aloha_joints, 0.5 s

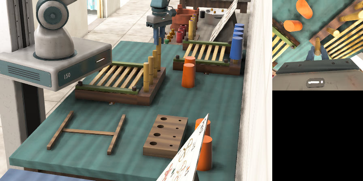R joints -44 39 29 109 -28 40 106, 256 446 956, 0 0 -100, -28 -96 0, 21. Torso joints 601. Base. Camera 1192 -1211 1542, -49 78 -40, 84 54 0
[-0.771, 0.678, 0.501, 1.896, -0.491, 0.692, 1.853, 0.19, 0.601, 0.000, 0.000, 0.000]

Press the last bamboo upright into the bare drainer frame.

[-0.798, 0.726, 0.463, 1.897, -0.518, 0.640, 1.873, 0.00, 0.601, 0.000, 0.000, 0.000]
